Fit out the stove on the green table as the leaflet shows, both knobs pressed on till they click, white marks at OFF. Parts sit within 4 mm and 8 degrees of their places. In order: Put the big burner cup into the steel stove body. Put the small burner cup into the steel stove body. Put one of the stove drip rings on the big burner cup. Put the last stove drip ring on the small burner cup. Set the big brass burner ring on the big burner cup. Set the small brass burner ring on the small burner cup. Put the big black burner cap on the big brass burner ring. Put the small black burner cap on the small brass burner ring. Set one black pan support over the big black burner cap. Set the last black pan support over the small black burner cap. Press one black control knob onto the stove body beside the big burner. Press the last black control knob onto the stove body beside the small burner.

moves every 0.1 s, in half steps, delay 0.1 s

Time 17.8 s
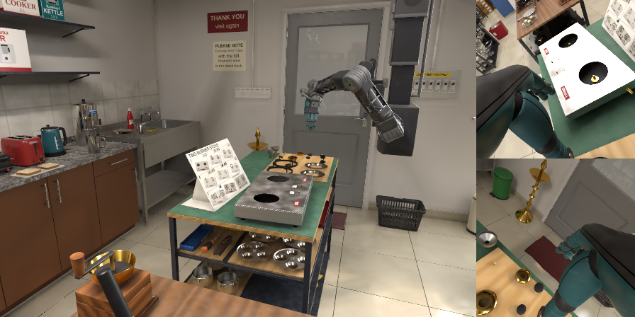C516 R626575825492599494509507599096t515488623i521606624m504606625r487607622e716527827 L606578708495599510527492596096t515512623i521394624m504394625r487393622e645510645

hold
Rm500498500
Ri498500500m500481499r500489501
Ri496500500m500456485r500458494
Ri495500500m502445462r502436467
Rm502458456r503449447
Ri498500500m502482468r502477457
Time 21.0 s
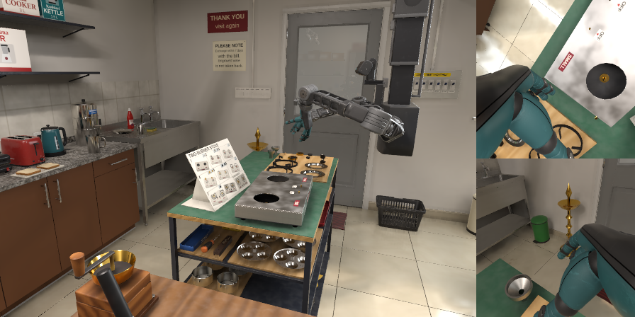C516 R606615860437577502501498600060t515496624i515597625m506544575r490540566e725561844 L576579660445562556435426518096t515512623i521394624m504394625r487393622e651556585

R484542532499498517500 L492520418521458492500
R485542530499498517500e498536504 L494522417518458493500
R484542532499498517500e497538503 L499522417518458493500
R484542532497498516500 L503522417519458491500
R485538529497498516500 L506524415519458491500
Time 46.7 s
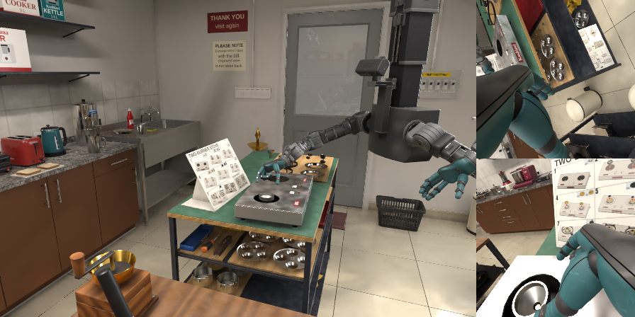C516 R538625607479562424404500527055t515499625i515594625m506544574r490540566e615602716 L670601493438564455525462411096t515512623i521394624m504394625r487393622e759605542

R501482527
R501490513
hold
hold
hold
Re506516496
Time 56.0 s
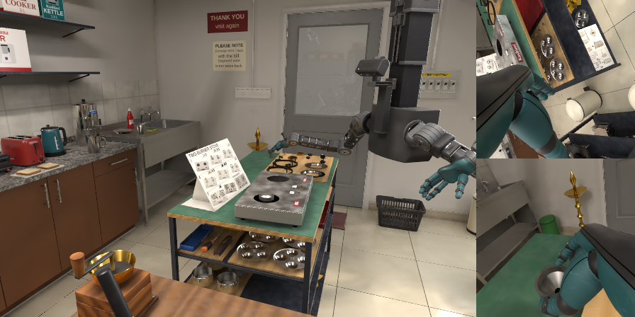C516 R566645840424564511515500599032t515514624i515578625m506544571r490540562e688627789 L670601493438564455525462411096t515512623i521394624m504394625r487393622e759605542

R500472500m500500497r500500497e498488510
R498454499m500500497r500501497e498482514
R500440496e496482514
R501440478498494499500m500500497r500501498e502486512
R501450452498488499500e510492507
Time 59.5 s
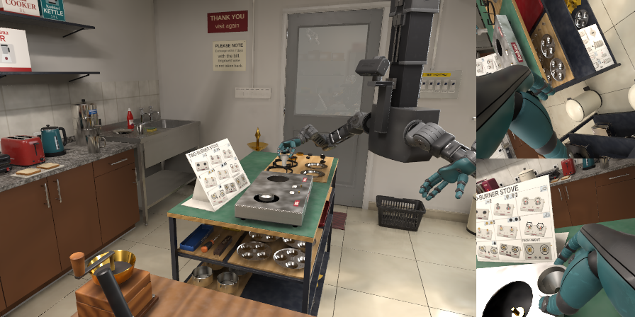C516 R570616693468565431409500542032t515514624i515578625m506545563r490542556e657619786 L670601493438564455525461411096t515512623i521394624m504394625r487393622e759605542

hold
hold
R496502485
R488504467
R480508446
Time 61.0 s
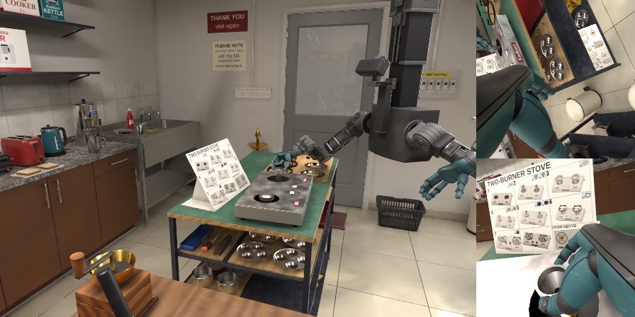C516 R558628661468564430409500542032t515514624i515578625m506545563r490542556e641633756 L670601493438564455525461411096t515512623i521394624m504394625r487393622e759605542

R500526500
R500522500
R500524500
R502524501
R502520501e502500505
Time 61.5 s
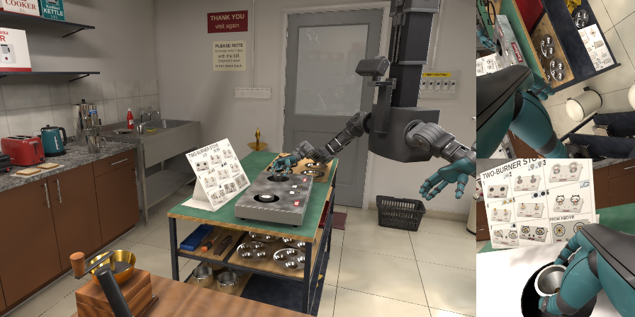C516 R558636661468564430409500542032t515514624i515578625m506545563r490542556e645635756 L670601493438564455525462411096t515512623i521394624m504394625r487393622e759605542

R500512500
hold
hold
hold
R500500500
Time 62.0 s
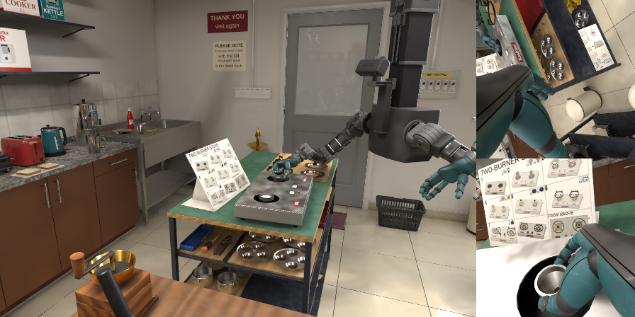C516 R558638661468564430409500542032t516514624i515578625m506545563r490542556e645635757 L670601493438564455525462411096t515512623i521394624m504394625r487393622e759605542

Rt500514498i501486498r500501500
Rt500505500i500495500
Rt500499500i500501500r500499500
Rt500497500i500503500r500499500
Rt500495500i500505500
hold
R500498500m500499502r500500502
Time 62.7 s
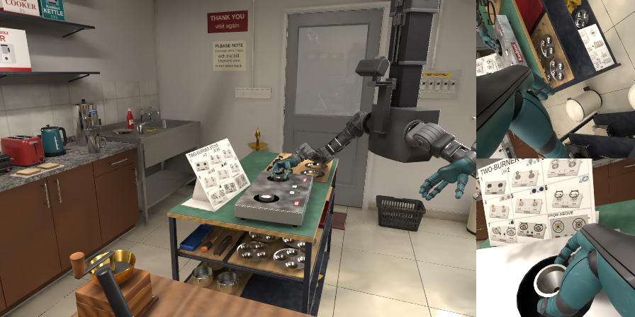C516 R558638661468564430409500542039t516510624i515583625m506545563r490542556e645635757 L670601493438564455525462411096t515512623i521394624m504394625r487393622e759605542

Rm500499506r500499505
R501496503t500497500i500504500m500498507r500499506
R505486513t499497500m500499507r500499506
R509474526t499498500m500500505r500499505
R513464540m500501504
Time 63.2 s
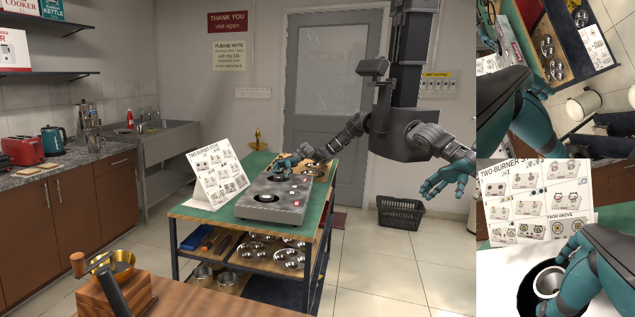C516 R558635662468564430409500542044t516506625i515587625m506543571r490541563e645634758 L670601493438564455525462411096t515512623i521394624m504394625r487393622e759605542

R515460550r500500502
R518454560
R515454565
R513462556
R509474539
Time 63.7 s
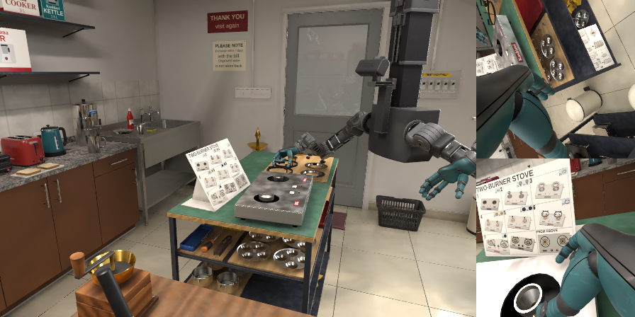C516 R563624678467564430409500542045t515506625i515588625m506544574r490540566e649628772 L670601493438564455525462411096t515512623i521394624m504394625r487393622e759605542

R505486518e502482520
R500496504
hold
hold
hold
B502504495
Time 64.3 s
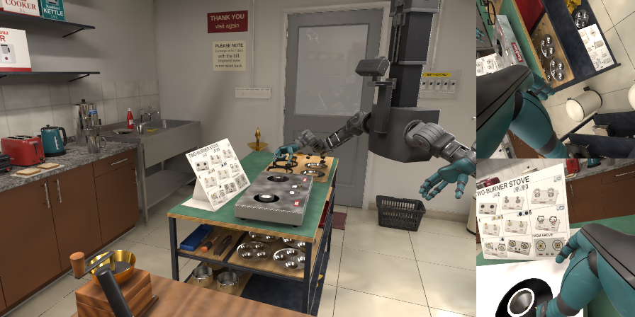C516 R564622681468564430409500542045t515506625i515588625m506544574r490540566e649625775 L670601493438564455525462411096t515512623i521394624m504394625r487393622e759605542

B507510487
B513518477
B517526468
B521533459
B525540451
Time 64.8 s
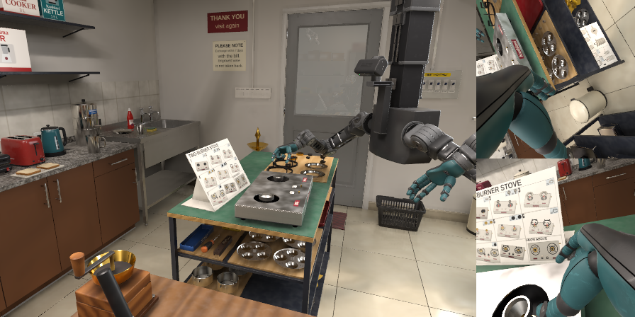C516 R561622683461564434414500550045t515506625i515588625m506544574r490540566e655625769 L650601486434564461517462409096t515512623i521394624m504394625r487393622e742605527

B526546444
B527552438
B526556433
B524560429
B522562427
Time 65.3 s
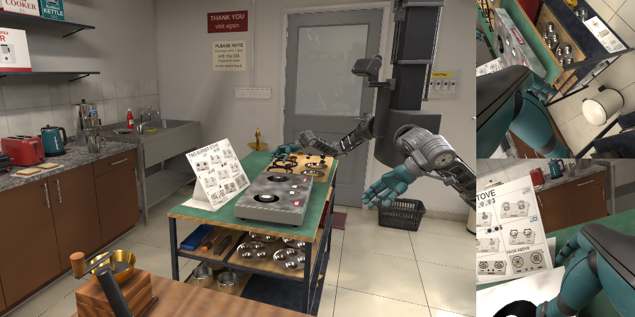C516 R559622687448564443426500567045t515506625i515588625m506544574r490540566e667625755 L606601476428564475498462408096t515512623i521394624m504394625r487393622e710605501

B519563426
B514562426
B510560427
B507556429
B503551433
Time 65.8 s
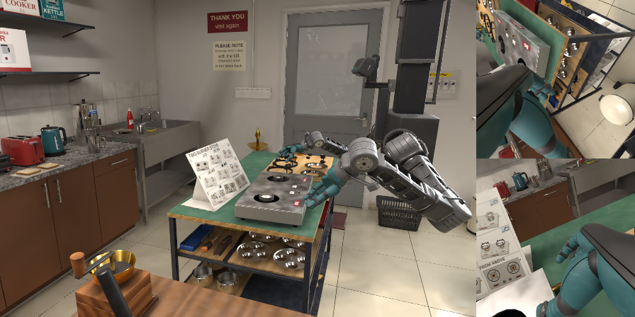C516 R568622691435564459446500584045t515506625i515588625m506544574r490540566e688625728 L555601476424564495473462412096t515512623i521394624m504394625r487393622e661605471

B500546438
B499540445
B497533452
B496527460
B497521468
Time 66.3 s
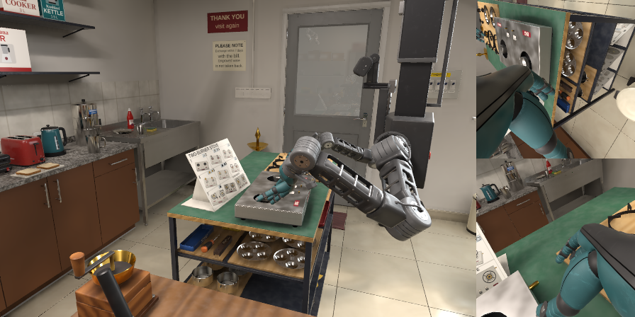C516 R581622694428564473465500594045t515506625i515588625m506544574r490540566e707625703 L524601486424564511455461419096t515512623i521394624m504394625r487393622e624605459

B498514477
B498508487
hold
hold
hold
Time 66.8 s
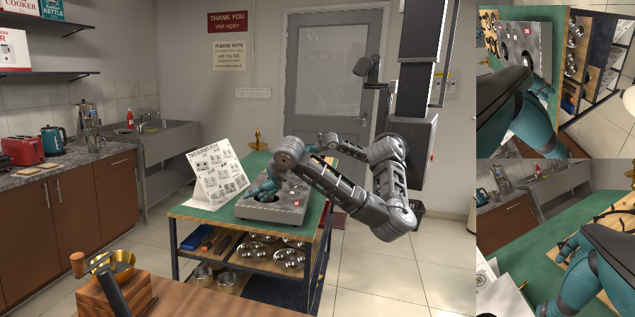C516 R586622695427564478471500596045t515506625i515588625m506544574r490540566e713625694 L518601490425564516451462422096t515512623i521394624m504394625r487393622e613605457

hold
hold
hold
Re494520484
Re487542464
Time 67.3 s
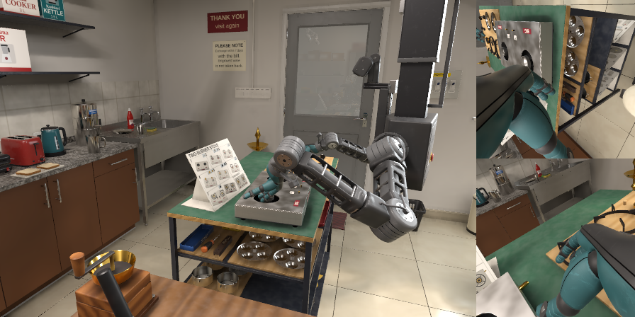C516 R586622695427564478471500596045t515506625i515588625m506544574r490540566e713625694 L518601490425564516451462422096t515512623i521394624m504394625r487393622e613605457

Re481554448
Re477554442
R498500499e474552439
Re471550437
Re468546434
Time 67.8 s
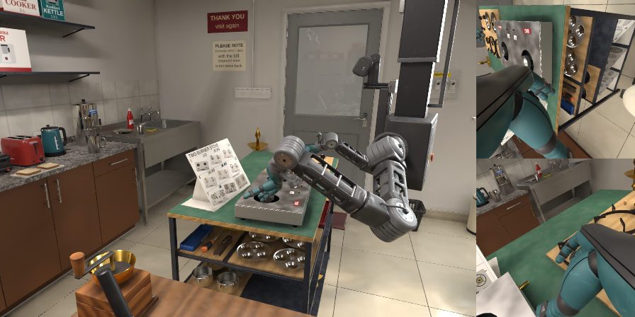C516 R586622695427564477470500596045t515506625i515588625m506544574r490540566e708638682 L518601490425564516451462422096t515512623i521394624m504394625r487393622e613605457

Re465542430
Re464536428
R500500500e462532427
Re460526431
Re472516453
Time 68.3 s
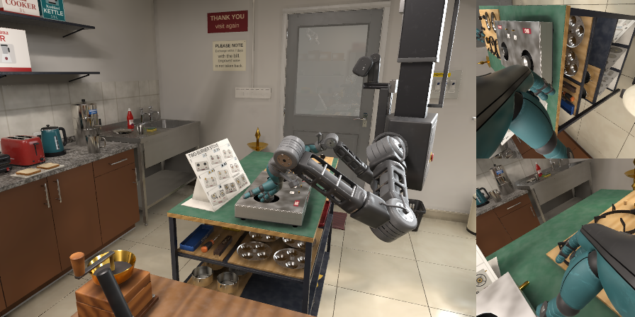C516 R586622695426564477470500596045t515506625i515588625m506544574r490540566e699648663 L518601490425564516451461422096t515512623i521394624m504394625r487393622e613605457

hold
hold
hold
Rt500499500i501503500m500500503
Rt500494501i503508501m499503520
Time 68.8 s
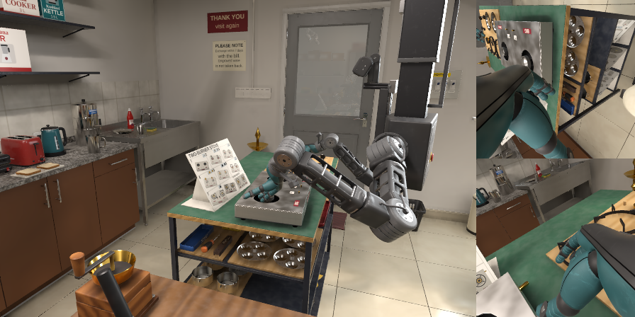C516 R586622695427564478471500596046t515505625i515588625m506543575r490540566e695650658 L518601490425564516451462422096t515512623i521394624m504394625r487393622e613605457

Rt500487500i506514500m499524542
Rt500485499i506514499m500547545
Rt500489498i506509498m501558530
Ri503504499m501536510
Rm501521500
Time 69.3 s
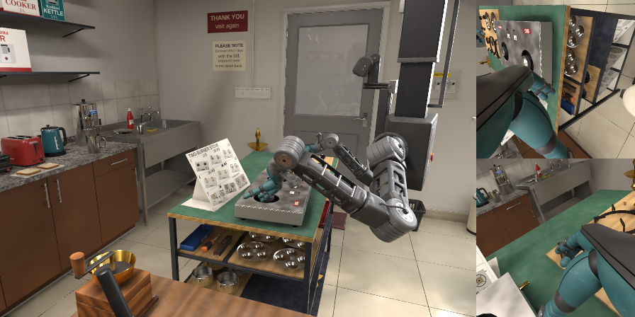C516 R586622695426564478471500596096t515489623i523604625m506599626r490540566e695650658 L518601490425564516451462422096t515512623i521394624m504394625r487393622e613605457

hold
R502500501t500504501i500495501m500496500
R508502506503496497500t500516501i500488501m500488500
R517502512505492493500i500487501m500488500
R528504521509488489500t500512500i500489500m500488500
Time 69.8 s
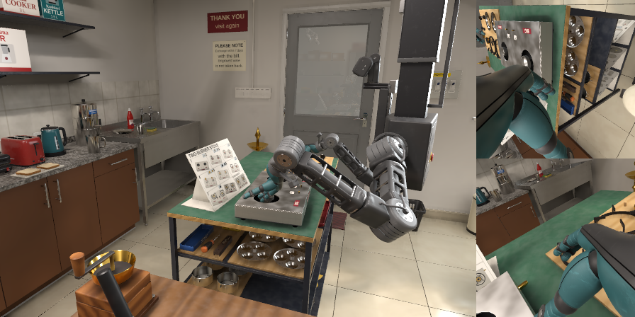C516 R587622696428565477469499595083t515498625i523596626m506596625r490540566e696650658 L518601490425564516451461422096t515512623i521394624m504394625r487393622e613605457

R536506527513484486500t500511500i500490500m500488500
R546508531513478484500t500514500i500490500m500488500
R553508534516476483500t500513500i500490500m500488500
R554510536517476481500t500511500i500489500m500488500
R554512536518476479500t500509500i500488500m500489500
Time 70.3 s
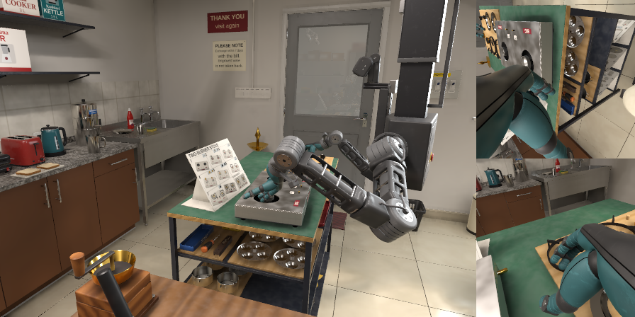C516 R601625704444579475450492586044t515518625i523578626m506576625r490540566e708646670 L518601490425564516451462422096t515512623i521394624m504394625r487393622e613605457

R552514536518474479500t500502500i500494500m500495500
R552516536517474481500t500503500i500495500m500497500
R552516536517476481500t500502499i500497499
R553516534518476479500t501508499i500495499m500496499r500500499
R553516534518476479500t500502500i500498500m500498500r500500501
